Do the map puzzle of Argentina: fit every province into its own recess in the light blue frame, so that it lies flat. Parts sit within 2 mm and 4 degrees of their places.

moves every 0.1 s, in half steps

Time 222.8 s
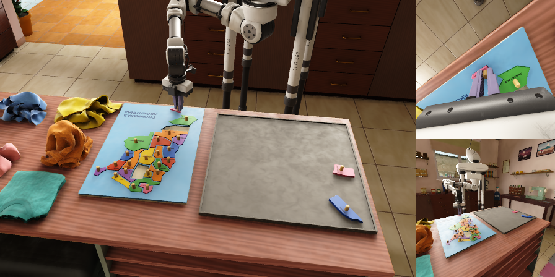C540 R474706545500600500587500450009e479624633

R500506500500500500519
hold
R500502500
hold
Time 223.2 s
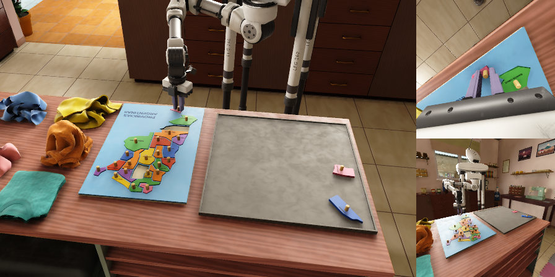C540 R474707545500600500587500450025e479624633

hold
hold
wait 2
R502478499
R505458496
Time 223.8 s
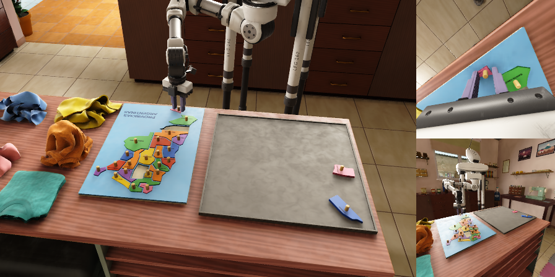C540 R474706545500600500587500450028e479624633

R518452488500498500500
R539460475500496500500
R568476457500494500500
R589490442500492500500
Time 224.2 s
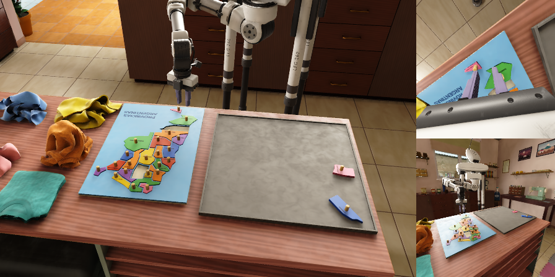C540 R480698542500600500587500451028e477619628

R604498432500490500500e451506406
R613500427500490500500
R618500426499490498500
R616500427500490497500
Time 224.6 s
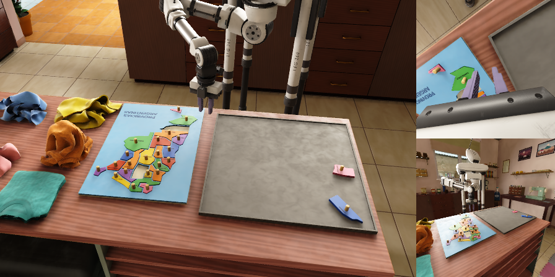C540 R504697525499600500591501458028e467620605

R615500426500490497500
R615502426500490500500
R615502426500490500500
R616500427499488498500
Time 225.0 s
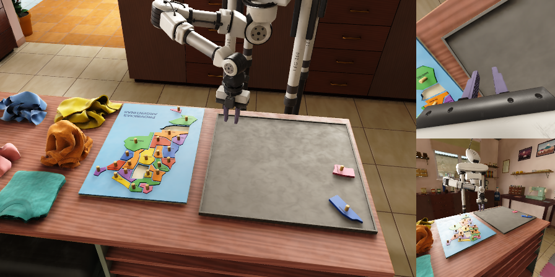C540 R528698510499600500594501465028e464620570

R616498427499488498500e538518336
R616500427499490498500
R615500428500490500500
R616500430500488500500
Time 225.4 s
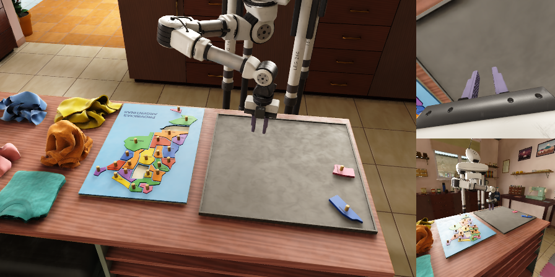C540 R552698495499600501596501472028e474623538

R618498429499488498500
R616500427499490498500
R615500428499490498500
R615500428500490500500
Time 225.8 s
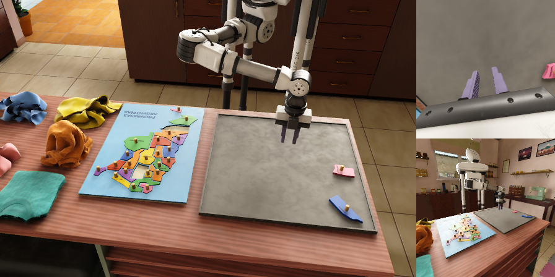C540 R576697480500600501598501479028e493625514

R616500430499490498500
R614500431497488500500
R607500435497490500500
R597500438499490498500
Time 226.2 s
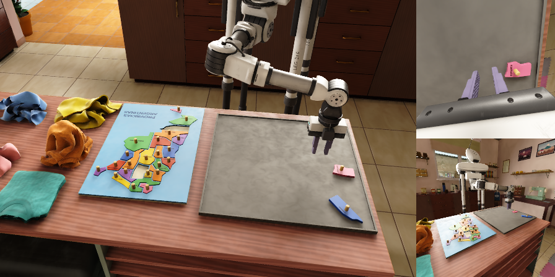C540 R599698466499600501599501486028e516627499

R579506448499492498500
R561512460
R541514474497496500500
R523510484
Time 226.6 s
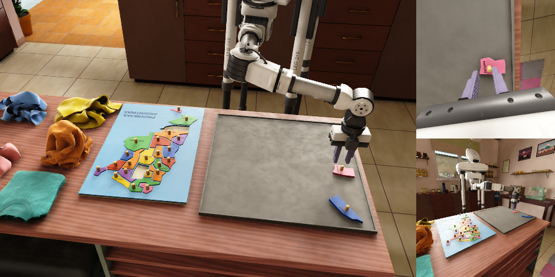C540 R612699459499600501599501490028e531630494

R509506492500498500500
hold
hold
hold
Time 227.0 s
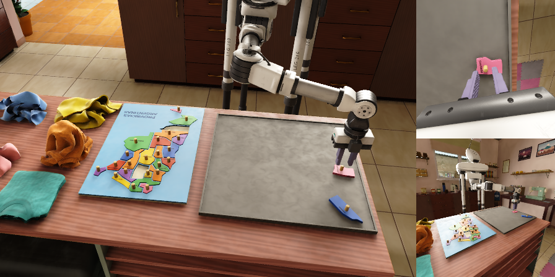C540 R614700457499600501600501491028e532630493

R500514500
R500526500
R500530500
R500524500500500500472
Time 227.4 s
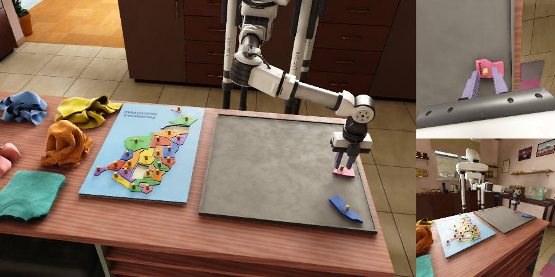C540 R614705457499600501600501491028e532632493

R500514500
R500508500
hold
hold
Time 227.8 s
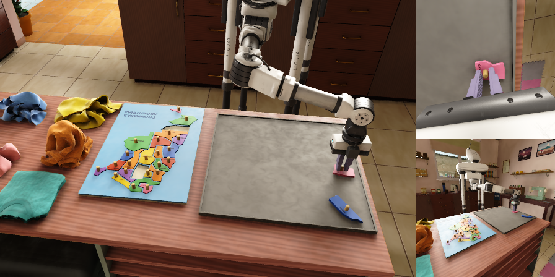C540 R614707457499600501600501491015e533633493

R500500500
hold
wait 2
R492478499500502500500
R480456501500506500500
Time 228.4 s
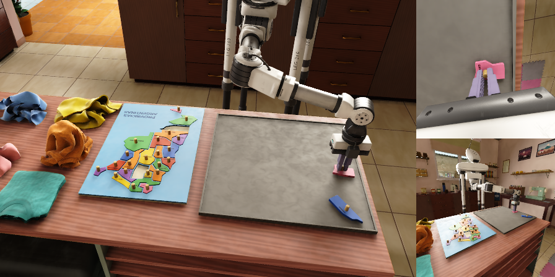C540 R613705457499600501600501491009e532633493

R453448500499512498500
R426456502500518500500
R398474502500526500500
R379488501500530500500
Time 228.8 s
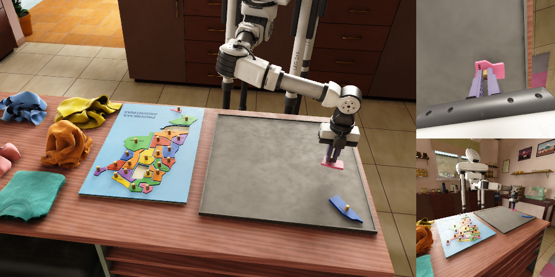C540 R599697458500600500598500479009e519627498

R369498502500534500500
R366498502503534500500e404498556
R368500503501534502500e408502561
R368500503501534502500e416498564
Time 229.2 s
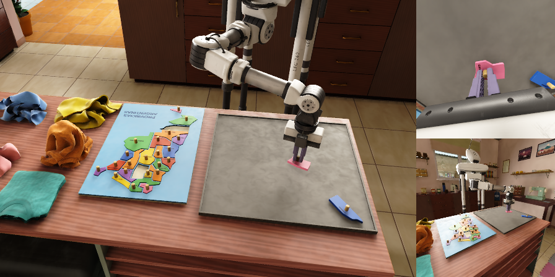C540 R572696458500600500590500456009e499626509

R369500502500534500500
R366502502500534500500
R368498500500534500500
R368500503501534502500
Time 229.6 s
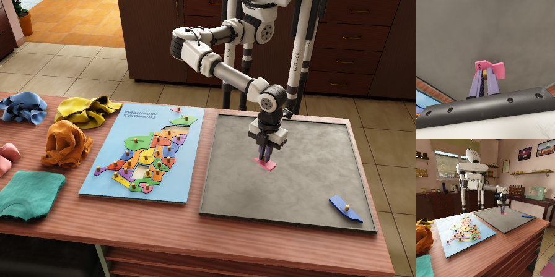C540 R545696459500600500576500436009e483625524

R369500502501532502500
R368500500500532500500
R368500500500534500500
R366500502500534500500
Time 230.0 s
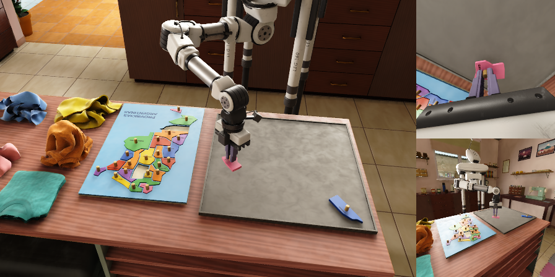C540 R518696459500600501559500419009e474625537

R368500503501534502500
R368500503501534502500
R368500500500534503500
R368500500498534501500
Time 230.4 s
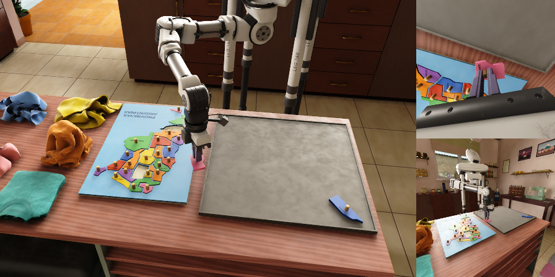C540 R490696460500600501538501407009e470625546

R368500500498532501500
R368500503500532500500
R378500503500532500500
R388502502501528502500
